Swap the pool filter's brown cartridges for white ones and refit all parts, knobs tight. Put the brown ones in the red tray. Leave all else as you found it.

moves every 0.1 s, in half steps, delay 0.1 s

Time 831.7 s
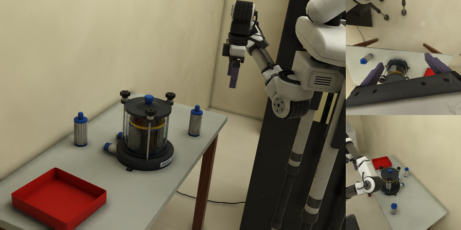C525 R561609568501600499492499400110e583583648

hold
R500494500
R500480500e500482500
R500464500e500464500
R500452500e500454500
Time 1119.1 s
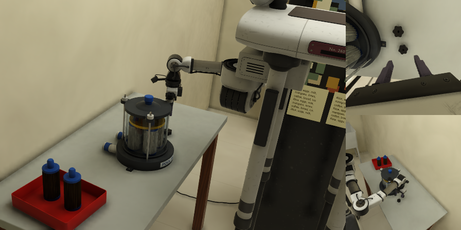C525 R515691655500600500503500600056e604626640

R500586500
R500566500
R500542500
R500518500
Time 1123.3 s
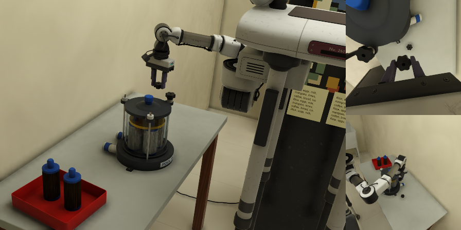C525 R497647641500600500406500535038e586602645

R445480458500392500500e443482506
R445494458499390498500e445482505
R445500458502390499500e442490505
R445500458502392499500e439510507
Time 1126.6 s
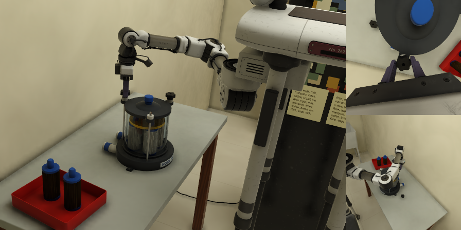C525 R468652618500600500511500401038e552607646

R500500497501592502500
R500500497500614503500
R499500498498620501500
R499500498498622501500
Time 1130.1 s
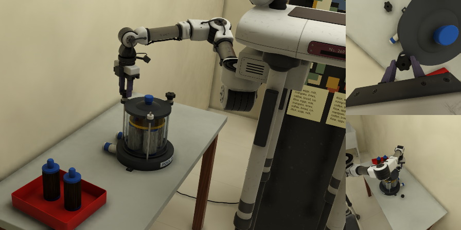C525 R468652618500600500566500425040e554584641

R500500500
R498500501500492500500
R498500501500452500500
R500500500500408500500
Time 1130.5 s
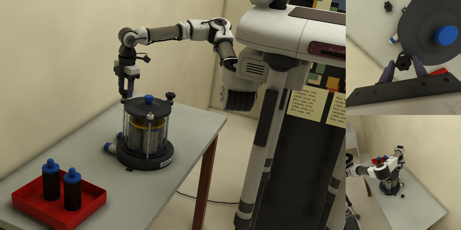C525 R468652618500600500571500429047e554585642

R500500500502386499500
R500500500502382499500e498536511
R500500500502380499500
R500500500502380499500
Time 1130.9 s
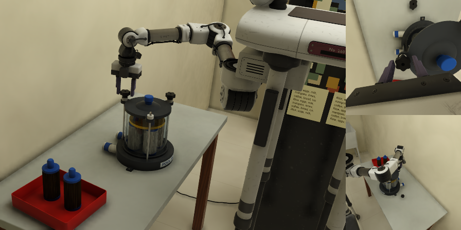C525 R468652618500600500600500502047e554592644

R500500500502380499500
R499500498502380499500
R500502500502380499500
R500500500502380499500
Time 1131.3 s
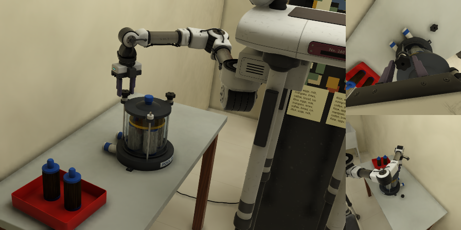C525 R468652618500600501563500578047e554597645

R500500500500380497500
R499500498500380497500
R499500498502380499500
R500500500500380500500e498526504
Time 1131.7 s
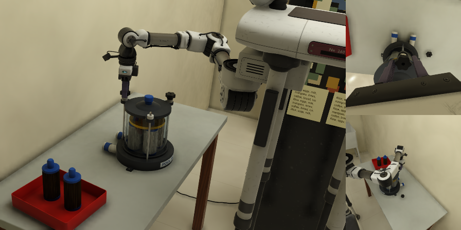C525 R468652617500600500481500598047e553602646

R500500500502382499500
R500500500502382499500
R500500500502380499500
R500500500500380497500
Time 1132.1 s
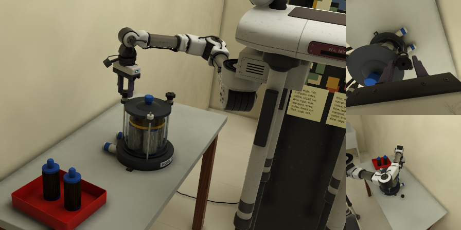C525 R468652617499600500413499550047e552606646

R500500500500380497500
R500500500502380499500e502488499
R500500500502380499500
R500498500502380499500
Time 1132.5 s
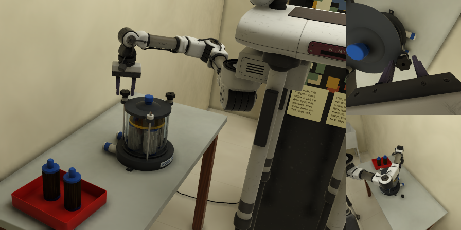C525 R468652617500600500406500466047e552606646

R500500500502380499500
R498500501502382499500
R500500500500382497500
R500500500500388497460
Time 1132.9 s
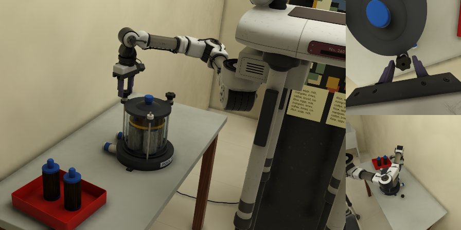C525 R468652617500600500464500407047e552609646

R500500500500428500460
R500500500500472500460
R500500500500496500460
R500500500500508500500
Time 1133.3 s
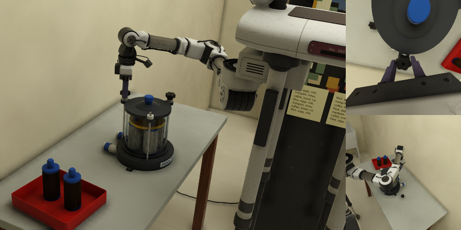C525 R468652618500600500507500400038e551610647

R500500500500548500500
R500500500500592500500
R500500500498616501500
R500500500498622501500
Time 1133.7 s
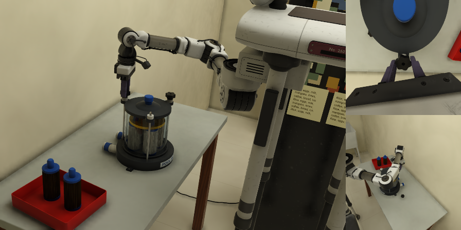C525 R468652618500600500464500407038e552607646

R500500500498622501500
R500500500500622503500
R500500500500622503500
R500500500498622504500
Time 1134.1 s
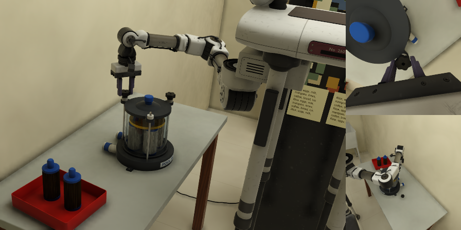C525 R468652618501600501405501469038e552603646

R500500500498620504500
R500500500498620504500e506486498
R500500500501622504500
R500500500501622504500
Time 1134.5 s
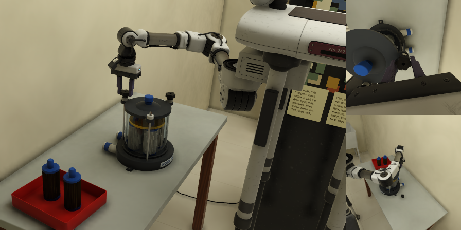C525 R468652618501600500415501553038e553599645

R500500500501622504500
R500500500501622504500
R500500500501620502500
R500500500501620502500
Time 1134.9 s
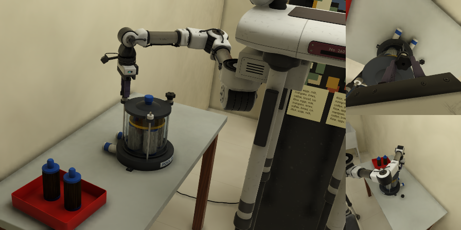C525 R468652617500600499486501599038e554594644

R500500500501622502500e503476493
R500500500501622502500
R500500500501622502500
R500502500500622503500e503478493
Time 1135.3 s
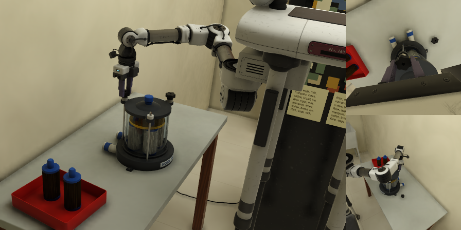C525 R468652617500600500567500574038e554588642

R500500500500620503500e501502502
R500500500500620503500
R500500500500622503500e500510503
R500500500500622503500e502508503
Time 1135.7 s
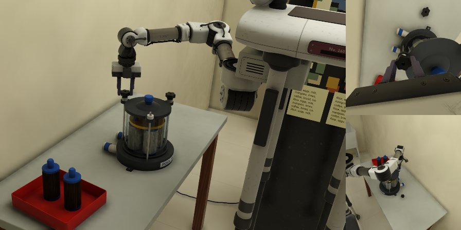C525 R468652617501600500600499496038e554588642

R500500500498622504500
R500500500498614504500
R500500500500572503500
R500500500501528502500
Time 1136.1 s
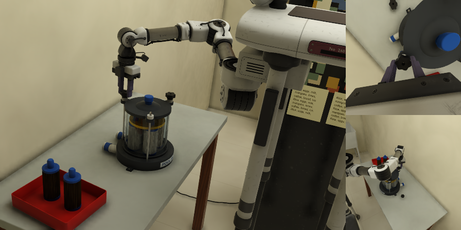C525 R468652617501600500565499424038e554585641

hold
hold
R500500500501500502510
hold
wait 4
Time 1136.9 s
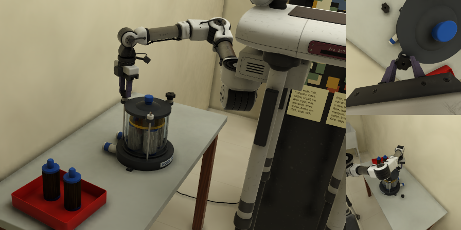C525 R468652617501600500561499421038e554584641

hold
hold
R500500500501492502500
R500500500500452500500
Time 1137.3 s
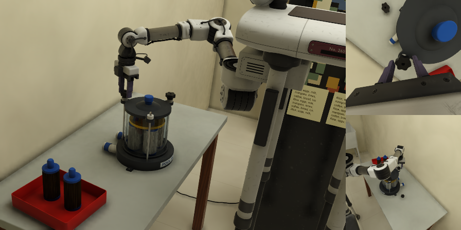C525 R468652617500600500563500422048e554584641

R500500500502408499500
R500500500502384499500e497540512
R500500500502378499500
R500502500502378499500
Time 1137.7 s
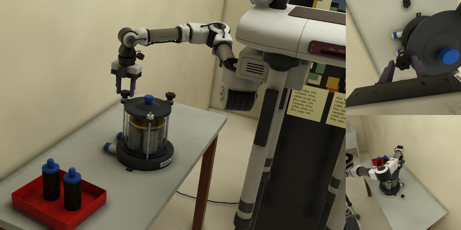C525 R468652617500600500599500486048e554591643

R500500500502378499500
R500500500500380497500
R500500500500380497500
R500500500502378499500
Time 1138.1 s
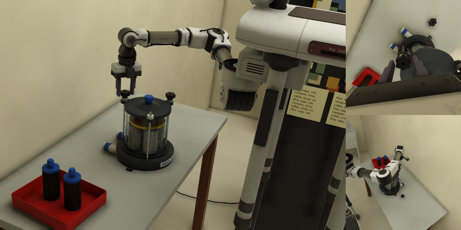C525 R468652618500600500575500567048e553596645

R499500498500378500500
R500500500502380499500
R498500501502380499500
R500500500502378499500
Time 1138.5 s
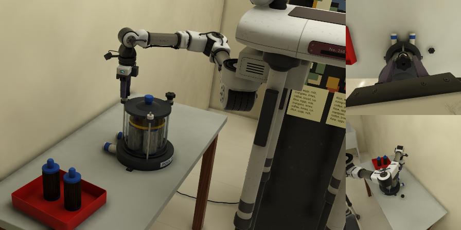C525 R468652618500600500497500600048e553601646

R500500500500378497500e495526503
R500500500502378499500
R500500500502380499500
R500500500502380499500
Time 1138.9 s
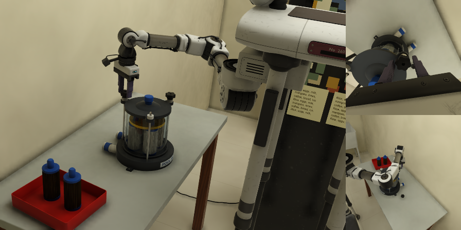C525 R467652617500600500421499561048e552605646

R500500500500378497500
R500500500500378497500
R500502500502380499500e502488499
R500500500502380499500
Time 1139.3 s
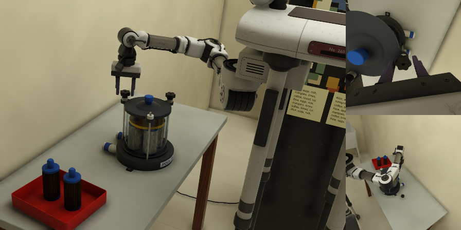C525 R467652617500600500402500479048e552607646

R500498500502378499500
R500500500500378497500
R500502500500378497500
R500500500502380499500
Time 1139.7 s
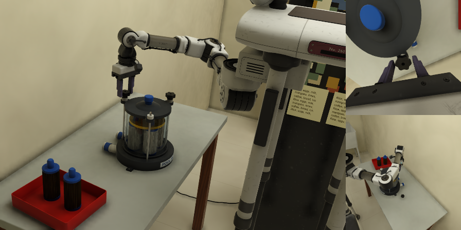C525 R468652617500600500454500411048e551608646

R500500500502388499460
R500500500500428500460
R500500500500470500460
R500500500
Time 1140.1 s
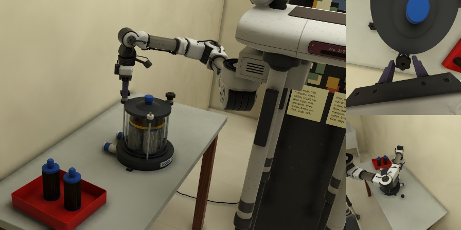C525 R468652618500600500507500400038e551610647

R500500500500500500490
R500500500500502500490
R500500500500510500490
R500500500500548500500
R500500500500592500500
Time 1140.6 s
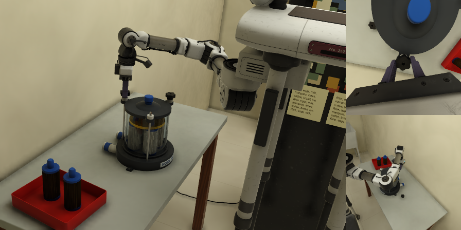C525 R468652618500600500501500400037e551609646

R500500500498616501500
R500500500498620501500
R500500500498622501500
R500500500500622503500
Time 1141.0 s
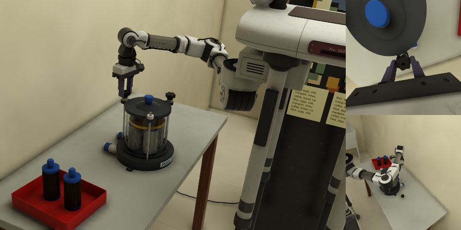C525 R468652618500600501428501431037e552605646

R499500498498622504500
R499500498498622504500
R499500498498622504500
R500500500498620504500
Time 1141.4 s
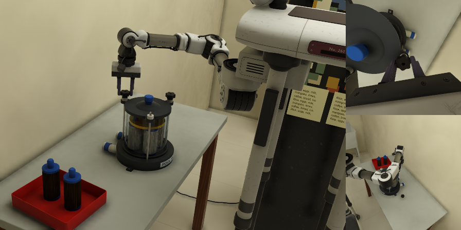C525 R468652618501600501401501512037e552601646

R500500500498620504500
R500500500500622503500e506486498
R499500498501622504500
R499500498501622504500
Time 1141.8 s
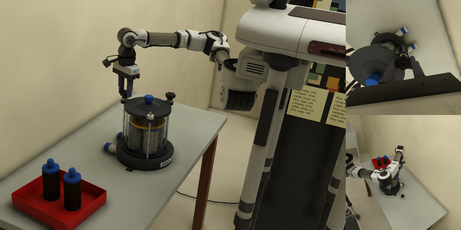C525 R468652618501600500445501584037e553598645

R500500500501622504500
R500500500502620503500
R500500500501620502500
R500500500501622502500
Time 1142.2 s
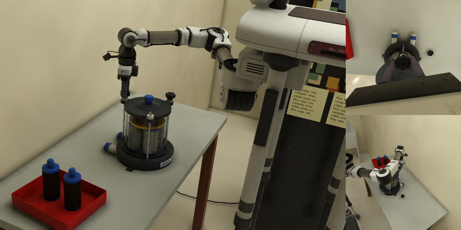C525 R468652617500600499529500596037e554592644

R500500500501622502500
R500500500501622502500e503470490
R500500500500622503500e500502500
R500500500500622503500
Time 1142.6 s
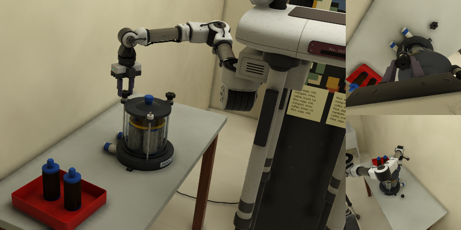C525 R468652617500600500592500539037e554588642

R500500500500620503500e501504502
R500500500500620503500e502510503
R500500500500622503500
R500500500501614504500
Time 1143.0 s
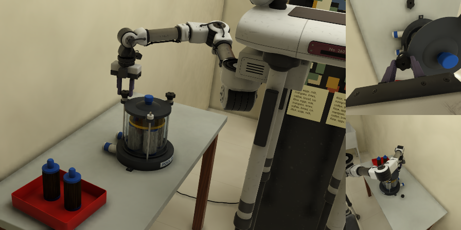C525 R468652617501600500589499454037e554587642

R500500500501574504500
Re506498501
hold
hold
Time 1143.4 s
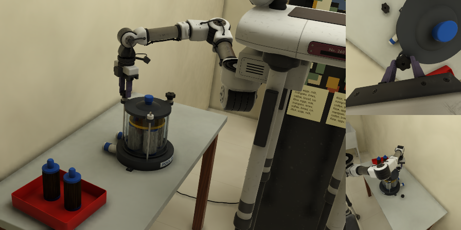C525 R468652617501600500561499421037e554585642

R500500500502500503510
hold
hold
hold
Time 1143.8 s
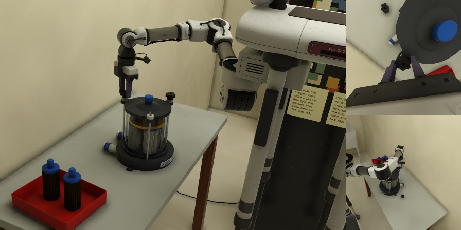C525 R468652617501600500561499421047e554585642

R498500501501490502500
R498500501500450500500
R500500500500408500500
R500500500500384500500
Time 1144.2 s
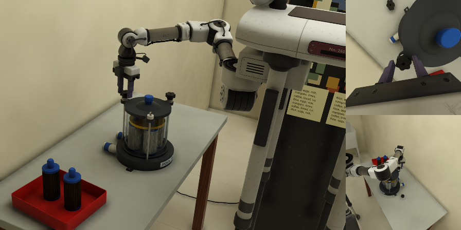C525 R467652617500600500584500445047e554588642

R500500500502378499500
R500500500502378499500
R500500500502380499500e496534508
R500500500502380499500
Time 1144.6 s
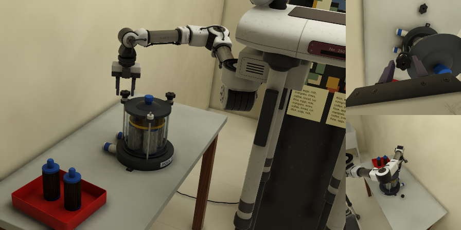C525 R468652618500600500596500529047e554594644

R499500498502378499500
R500500500502378499500
R500500500502378499500
R500500500502378499500
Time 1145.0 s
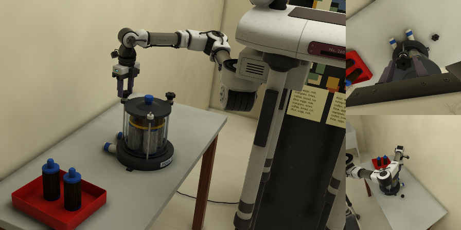C525 R468652618500600500539500592047e553599645

R500502500502380499500
R500500500502380499500
R500500500502378499500
R500500500500378497500
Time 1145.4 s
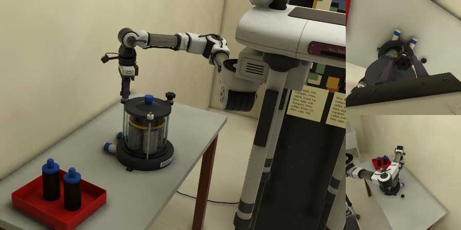C525 R467652617499600500454499589047e553603646

R500500500500380497500
R500500500502380499500
R500500500502378499500e497522502
R500500500502378499500
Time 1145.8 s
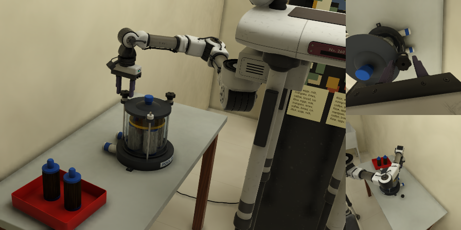C525 R468652617500600500402500522047e552607646

R500500500502378499500e502488499
R500500500502378499500
R500500500500380497500
R500502500500380497500
